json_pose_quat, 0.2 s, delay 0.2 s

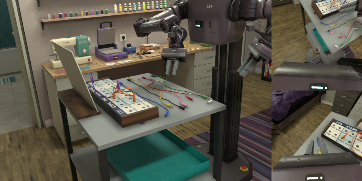R 540 147 169, 64 37 -67, 50 -86 0, 19. L 448 432 207, 32 -45 -83, -69 -71 12, 22. Base. Camera 1322 944 491, -56 -76 -33, -79 61 -6
{"right": {"position": [0.540, 0.147, 0.169], "rotation": [0.104, -0.883, -0.238, -0.390], "gripper": 0.019}, "left": {"position": [0.448, 0.432, 0.207], "rotation": [0.160, 0.892, -0.345, 0.244], "gripper": 0.022}, "base": [0.000, 0.000, 0.000]}

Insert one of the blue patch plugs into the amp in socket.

{"right": {"position": [0.543, 0.147, 0.160], "rotation": [0.105, -0.884, -0.238, -0.389]}, "left": {"position": [0.449, 0.431, 0.207], "rotation": [0.160, 0.892, -0.345, 0.243]}, "base": [0.000, 0.000, 0.001]}
